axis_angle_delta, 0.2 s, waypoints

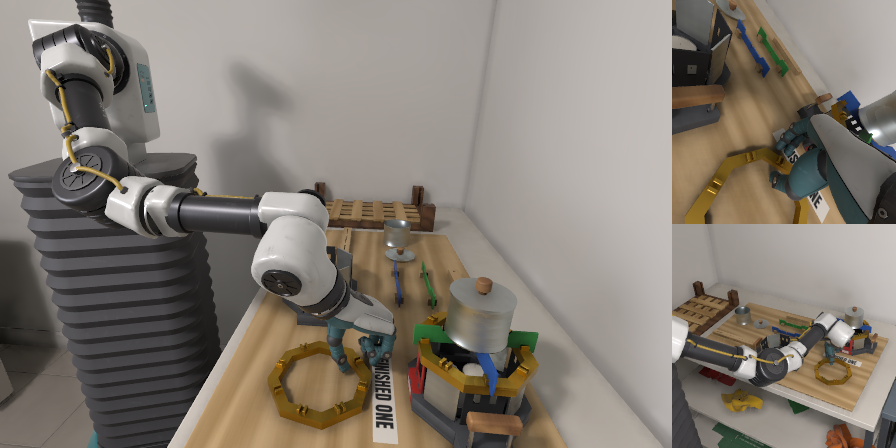R 470 -583 28, 0 0 -100, 96 27 0, 31, tips 15 24 124, 24 70 125, 6 70 125, -10 40 66, -21 39 60. Base. Camera 353 -969 391, 19 92 -35, 98 -20 1

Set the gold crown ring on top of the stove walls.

position: 0.1 0.0 -0.5; rotation: -0.90 -0.42 0.14 0.1; gripper: 3.1; thumb: 0.0 0.0 0.0; index: 0.0 0.0 0.0; middle: 0.0 0.0 0.0; ring: 0.0 0.0 -0.1; little: 0.0 0.0 0.0
base: 0.0 0.0 0.0
